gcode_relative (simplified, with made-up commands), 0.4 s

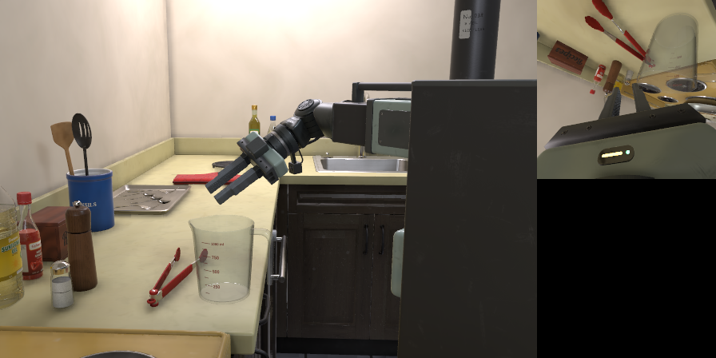R -70 678 191, -76 33 -56, -5 -89 -46, 26. Camera -654 -128 410, 66 73 -19, 74 -67 0

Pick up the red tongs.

G91 G1 X2.4 Y13.5 Z1.7 A20.5 B-11.4 C22.7 S26.3
